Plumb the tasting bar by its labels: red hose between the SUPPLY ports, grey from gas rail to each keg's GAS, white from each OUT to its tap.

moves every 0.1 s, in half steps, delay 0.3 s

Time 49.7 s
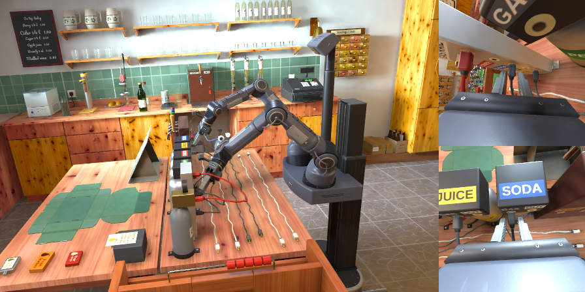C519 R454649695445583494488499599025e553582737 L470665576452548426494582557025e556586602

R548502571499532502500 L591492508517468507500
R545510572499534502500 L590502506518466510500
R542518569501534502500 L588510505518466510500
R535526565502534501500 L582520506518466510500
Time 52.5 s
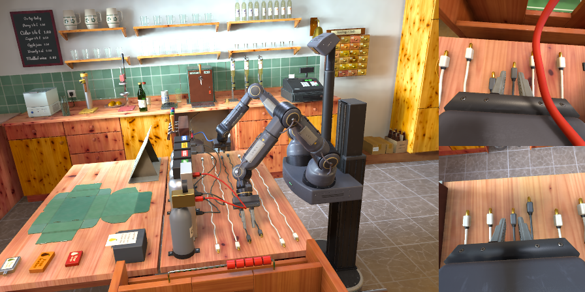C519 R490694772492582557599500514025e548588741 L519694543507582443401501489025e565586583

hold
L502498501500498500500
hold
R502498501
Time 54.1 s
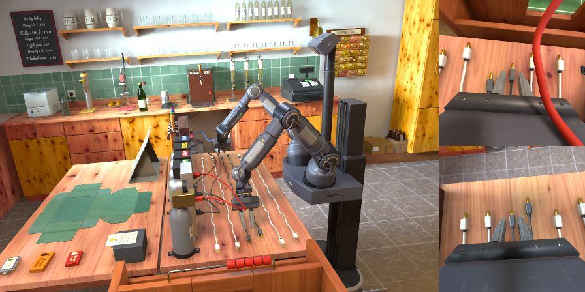C519 R491694773493582557599500513025e548588742 L519695542507582443401500488025e564586583

R501530511 L501530496
R503528505 L502526499
R502520501 L502520501
R502514501 L502514499
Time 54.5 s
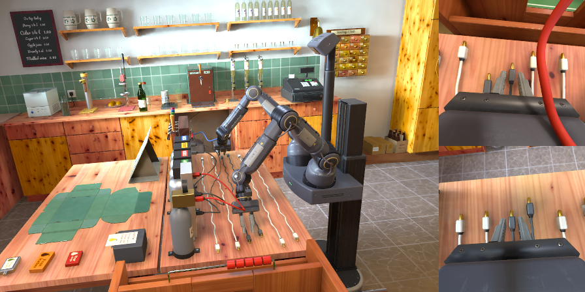C519 R491699775493582557599500513025e545591742 L518699542507582443401500489025e562589582

R502506501 L502508499
hold
hold
hold
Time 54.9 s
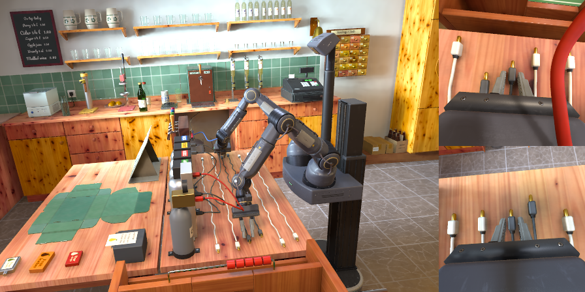C519 R491704775493582557599500513025e543594742 L518704541507582443401500488025e559592582

R502500501500500500475 L500498500499502502475
hold
L502498501500500500500
hold
hold
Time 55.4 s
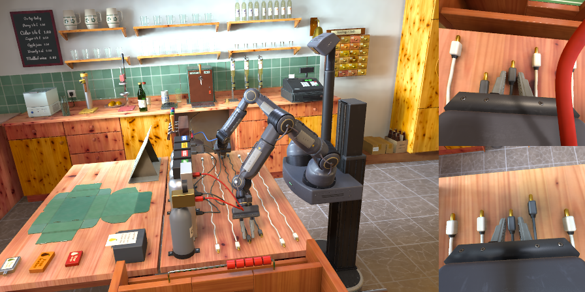C519 R491705775493582557599500513025e543594742 L518705541506582443401500489025e559592583

hold
R501496498 L502498501
R501488496 L501490502
R503476490501500502500e512488503 L502482509
R504458480499496504500 L501470519499504498500
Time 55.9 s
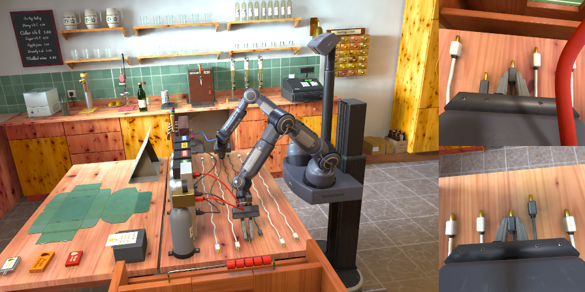C519 R491705776493582557599499513015e543594742 L518704541506582443401500489015e559592583

R500440471499492504500 L498462529500510494500
R497422455498486506500 L494458542499516489500e516478511
R496412444498482508500 L493460550498522487500
R497406441497478510500 L493464558496526484500
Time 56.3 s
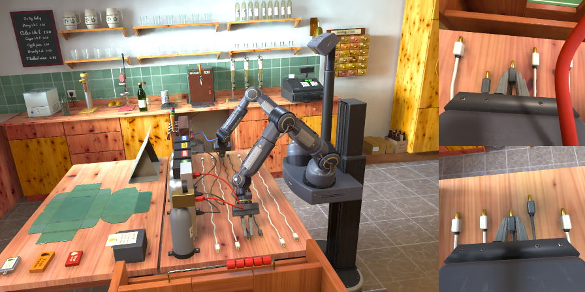C519 R491700774491582557599501514015e545591742 L518701543506582442400501490015e560590584

R496404436495476509500 L492466562497528482500
R494406436495476509500 L491466564497530480500
R493410431495476511500 L491466564497530480500
R493416425495474511500 L491468564497530480500
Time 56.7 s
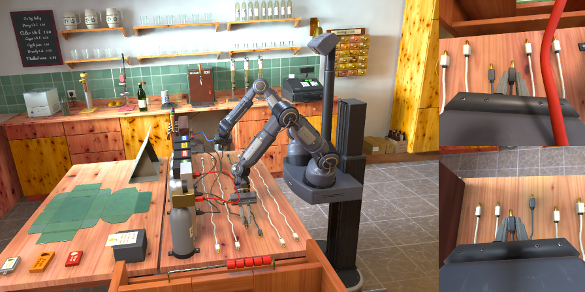C519 R490682763480582554596507526015e557579740 L517693553505580440401510505015e563585587

R492422416495470511500 L490468562497530482500
R491432410493468510500 L490466555497528482500
R490440399492468512500 L490462549495528482500
R490446395490468514500 L487458538492530483500
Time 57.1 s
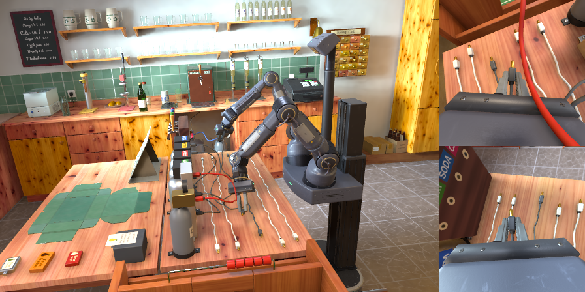C519 R488663748464581546589515543015e571571739 L515686567502578438407524526015e564581593

R490452393490466512500 L484456526490530485500
R490458393488464511500 L484454520489530486500
R492466387488464511500 L485452516489530486500
R493476383487466509500 L483450516488530486500
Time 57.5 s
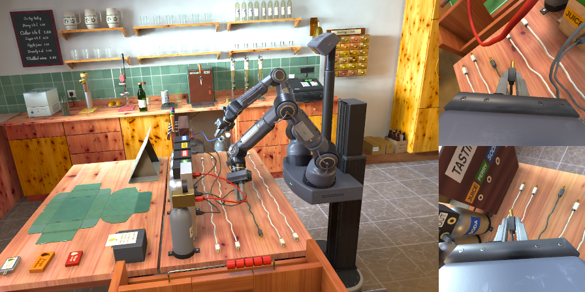C519 R485650727448580531575525561015e579568739 L512678577499576435418537544015e566579597

R493488383486466506500 L481454513488528486500
R492496379483464508500 L478456512488530486500
R495498377485464508500e465510490 L475460507487530488500e504496499
R497498378486464506500 L471466500484530489500
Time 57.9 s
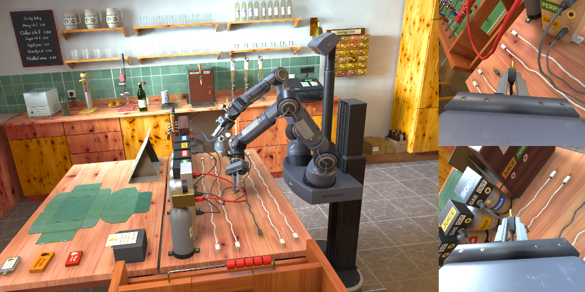C519 R483643704437577510555535576015e580567738 L508669581491571430434549557015e569576599

R495500382486466506500 L464474494484528489500
R495502384486466506500 L457482489484528491500
R491504389486468506500 L455484484483530493500
R482510399486470504500 L453486484483530493500
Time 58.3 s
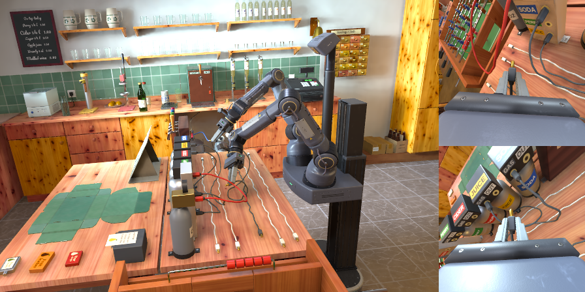C519 R482643678434574484532546583015e574568735 L502660583482565426453560564015e570575600

R473516409487472502500 L451486483483530493500
R462524416487474500500 L447488482483530493500
R460528425487476500500 L447490480483530493500
R462526437489480501500e424566496 L450494479485526495500
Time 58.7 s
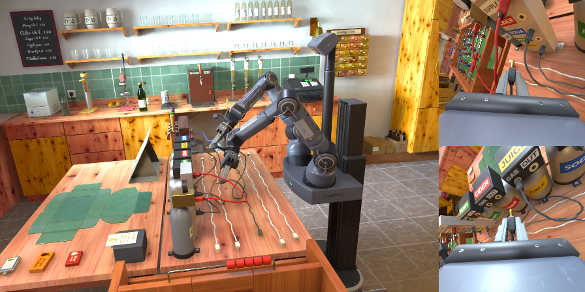C519 R479644654438569462511555583015e563572730 L493657580470557424471571565015e568576600

R470522447491482502500 L454496480486522498500
R480514463494488500500 L467498486490516499500
R489506480496494501500 L480496490
R496502493 L493498496498504499500
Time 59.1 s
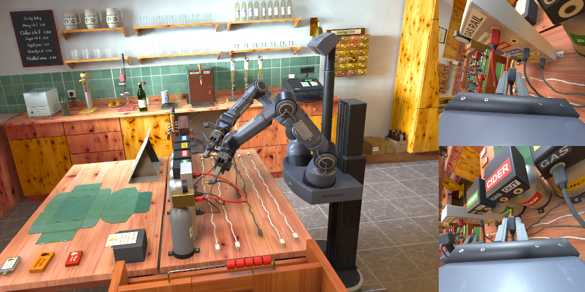C519 R471650638446565446496562579015e547584728 L481655576457550425488579560015e566578600

hold
hold
hold
hold
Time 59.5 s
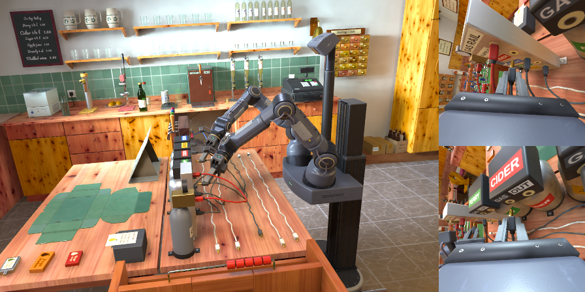C519 R467652632449563441491564576015e541591727 L475655573451547426493582557015e564580599

hold
R496498499500498500500 L494498498
R488498497501496498500 L487498496
R482500497 L482498497
R480498498 L480498498
R478498498499500502500 L476498497502502501500
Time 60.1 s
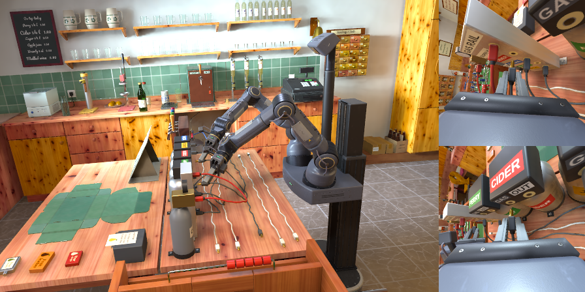C519 R466652632450563441491564576015e540591727 L474655573451547426493582557015e564580599

R474498496499502502500 L474498496
R467500499499504504500 L468498497499504502500
R460500503 L461498497499506504500
R457500504500504506500 L461498497498506506500
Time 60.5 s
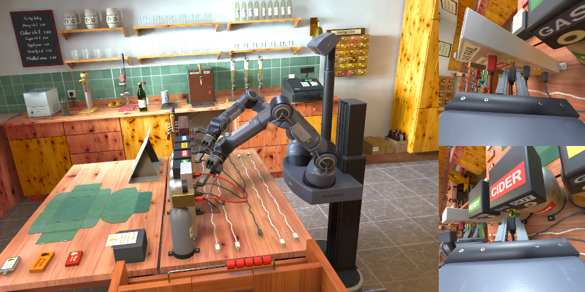C519 R461652631451563440490564576015e537596727 L469655572451547427494582557015e561582600

R453500505 L459498496
R459500505 L465498498
R459500505498506506500
hold
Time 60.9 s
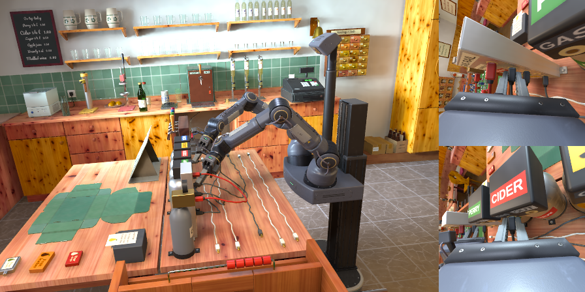C519 R458652631450563441490564576015e534599725 L466655572451547427494582557015e558585600

R463500506 L470498497
R479498502499504504500 L484498499501504504500
R498498501500500500500 L499498502499500502500
R506498502 L506496502500498500500
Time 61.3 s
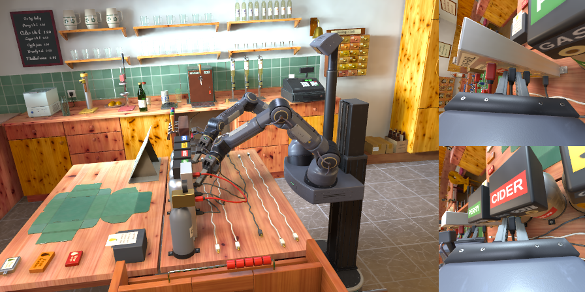C519 R458652631450563441490564576015e534600725 L466655572451547427494582557015e558586600

R508498502501500498500 L510496503
R508498502
R508498502
hold
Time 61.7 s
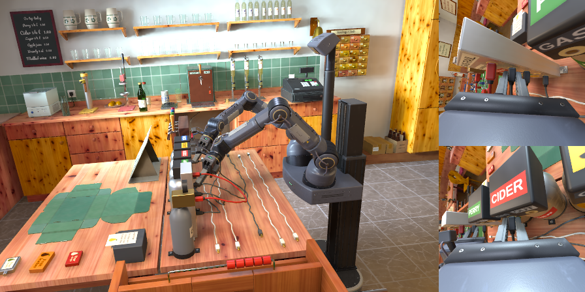C519 R458652631451563441490564576015e535598726 L466655572451548427495582557015e559584600

hold
R506496502500500500500 L506496502 B500500500
L506496502
hold
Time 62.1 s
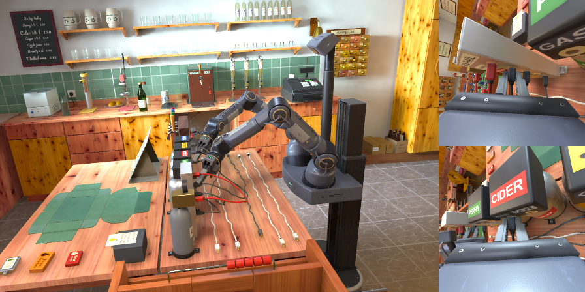C519 R458652631451563441490564576015e535597726 L466655572451547427494582557015e559584600

hold
R506496502500500500510 L506496502500500500510
hold
hold
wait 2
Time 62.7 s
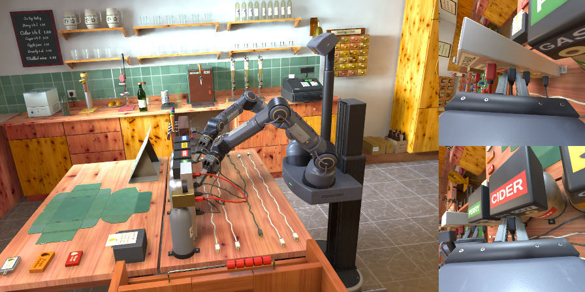C519 R458652631451564441491564576015e535597726 L466655572451548427494582557015e559584600

hold
R503498503 L503498503
R510494507 L510494509
R520484516 L518488516500498500500
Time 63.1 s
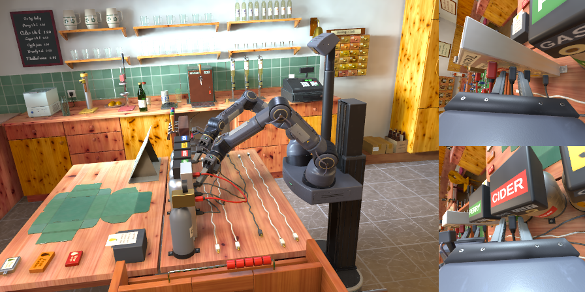C519 R459652631451564441490564576025e535597726 L467655572451548427494582557025e560583600

R529476529502502501500 L528482525502496501500
R541470544504508499500 L539478530506492502500
R556470558506516500500 L554476529507486504500
R564472571508522502500 L568480522512480503500
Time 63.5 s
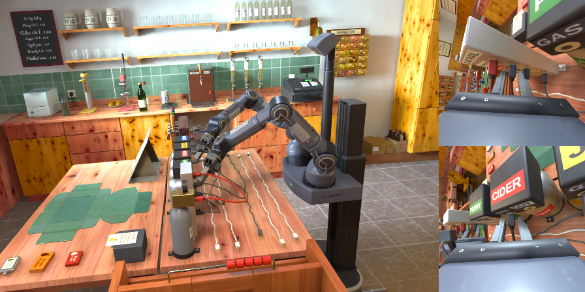C519 R461650633451564441491564576025e537595728 L469654574452548426494582557025e561582601

R568478581510526501500 L579484515515474505500
R563484590513528500500 L583490510517470507500
R550490598513530498500e580454518 L581500507517468507500
R535494608513530498500e568470522 L575508506516468509500
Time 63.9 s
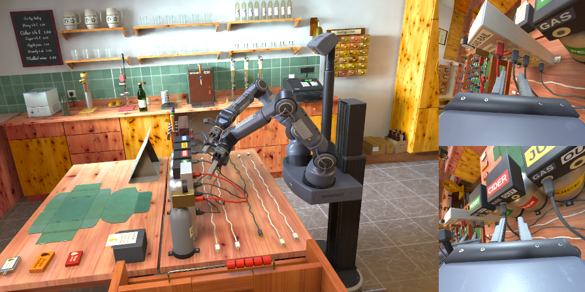C519 R473645646443566450500560580025e551581732 L481649580459552425485577562025e566577602

R520498616514532496500e558480523 L571518507516468511500
R515500619514532494500 L567526505516470511500
R513500619514530494500 L565532505516470511500
R512500620514530494500 L565534505516468511500
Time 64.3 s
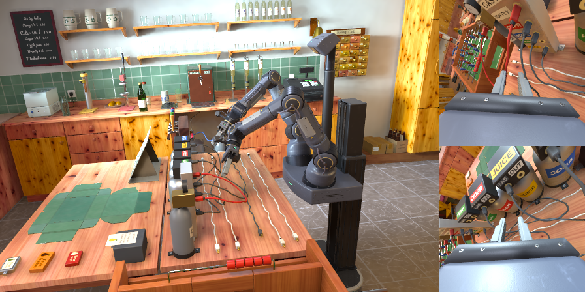C519 R482643668435570470519553583025e570570735 L497650581473559424466568565025e573573600

R514498623514532494500 L565534505515468513500
R514500621514532494500 L563532504515468513500
R515502619514532494500 L563534504516470511500
R517508620514532494500 L562536502516470511500
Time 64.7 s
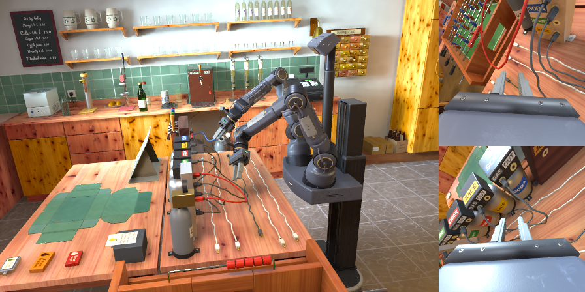C519 R485643693434575492539543581025e580567739 L511657583484565426446557562025e577571600

R520518616512532493500 L554540495513470512500
R523530613511530493500 L543544488512468514500
R522540609509530490500 L530550478510468515500
R523546605510530488500 L522552469509470517500
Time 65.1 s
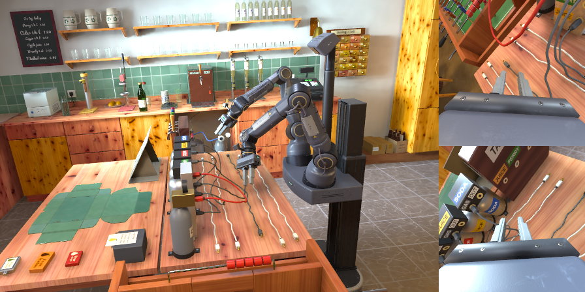C519 R488644718438577514559534573025e587566742 L524665583494572431429545553025e580570598

R524550601509532490500 L515556463508470517500
R527554600509532490500 L513556462508470517500
R525560593508530488500 L511554462507470519500
R521570590508530488500 L513552458507470519500e477520479
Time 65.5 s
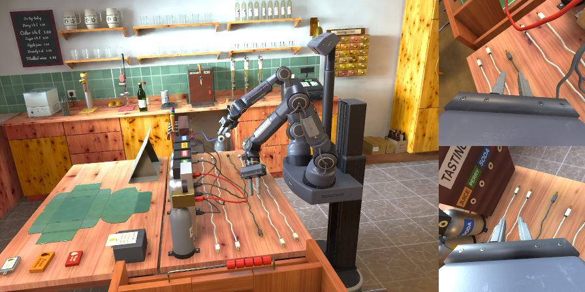C519 R492653742449580532576524560025e587567743 L530676578501577436413532538025e578571596

R518580578508530488500 L509544455505470518500
R518586572506532487500 L505534447503470518500
R519590570504532487500e421544512 L502526444501470519500
R518584566503528488500e426548516 L501520446501472519500
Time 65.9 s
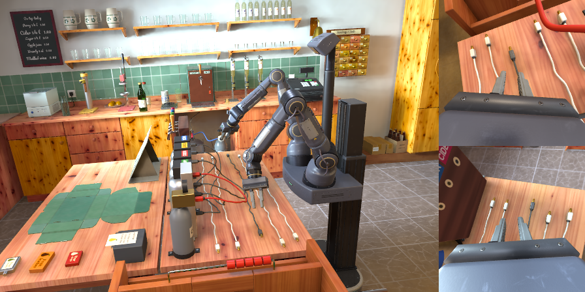C519 R497667761465581546589514543025e579569743 L532687569504580440404519519025e573575593

R517578561505526491500e433548514 L503516449501474517500
R513562548504522493500 L500512456500478515500
R509542532502516494500 L501508469499484510500
R507524519501508496500 L501504484500492506500
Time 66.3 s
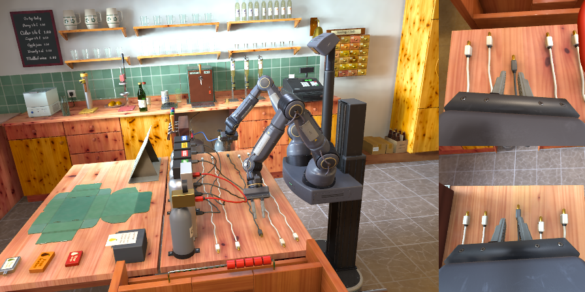C519 R500686776484582554597504522025e563578746 L532693558506581442400506497025e570578589

L504500493
hold
R501498498500500500500 L502500501500500500500
L500500500
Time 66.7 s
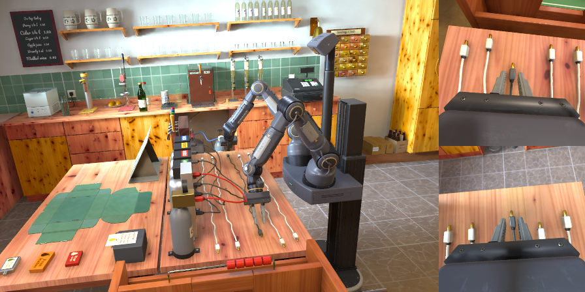C519 R502694782493582557599500513025e555584747 L532695552507582443401500487025e569580587

hold
hold
hold
hold
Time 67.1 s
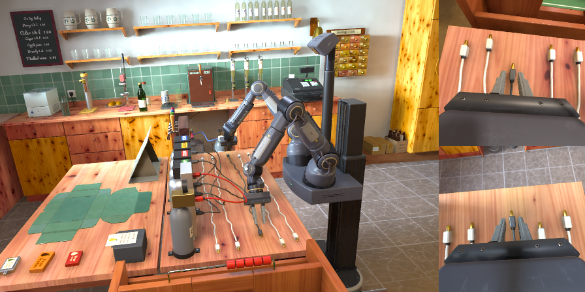C519 R502694782493582557599500513025e554585747 L532695552507582443401500487025e569580587

R501498498
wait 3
R503508503 L501506498
R502518507500498500500 L502516494
R501528511500496500500 L500528492
R501530511500494500500 L500532492
R502530507 L499530496500502500500
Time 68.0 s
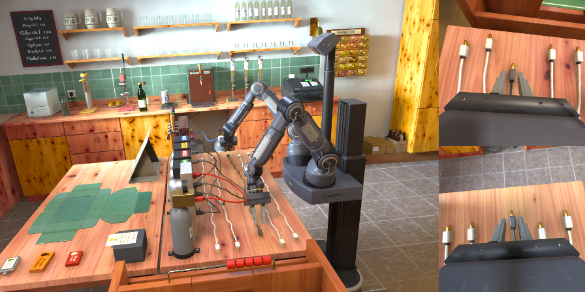C519 R502696782493582557599500513025e554585747 L532696552507582443401500487025e569580587

R503526503 L502524499
R502518501 L502518499
R502512501 L502514499
hold
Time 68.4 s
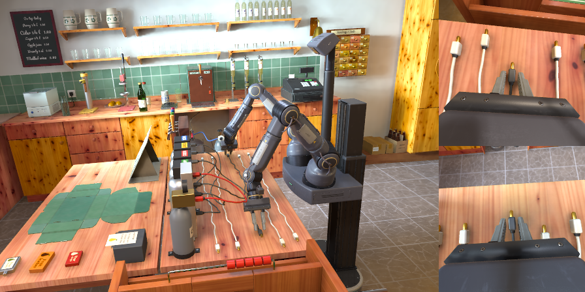C519 R501702784491582557599500516025e551588748 L531702551507582443401500488025e564584587

hold
hold
hold
hold
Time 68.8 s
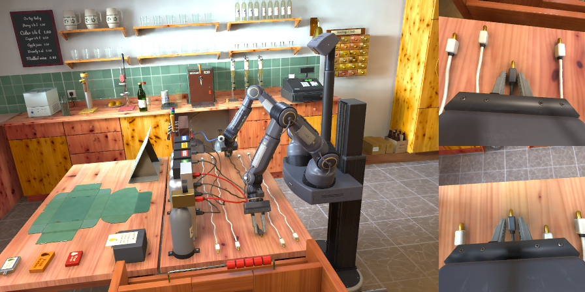C519 R501705784491582557599500516025e549590748 L532705550507582443401500488025e562586587

L500498500
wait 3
R502500499500500500475 L502500499500500500475
hold
hold
R502498501
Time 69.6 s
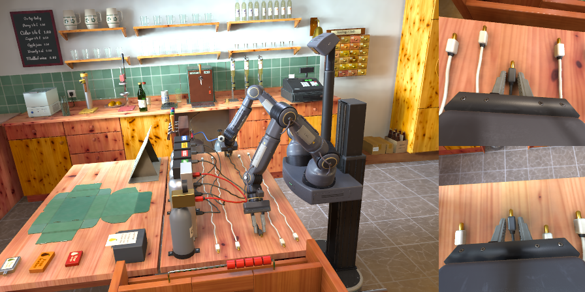C519 R501704784491582557599500516025e549590748 L531704550507582443401500488025e562586587

hold
hold
R501494498 L502496501
R501486496 L501490502
R502470488499498502500 L498480508
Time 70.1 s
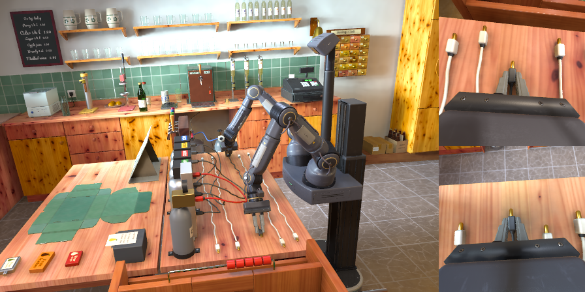C519 R501705784491582557599500516015e549590748 L531705550507582443401500488015e562586587

R501450477499496502500 L497470512501502502500
R499432462499492502500 L491466516500508506500
R493416448499488504500 L485464521502514509500
R490408441499484504500 L479464523500518513500
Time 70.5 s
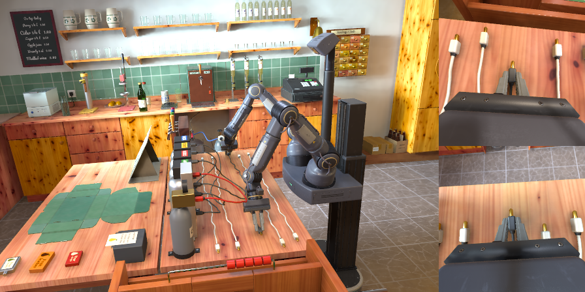C519 R501700782490582556599500517015e551588747 L531702551507582443401500488015e563585587

R488404436499482504500 L474468526502522515500
R487402431498480506500 L471470527501526517500
R487406431498482506500 L471472527503524518500
R486408427498480506500 L471470529503524518500
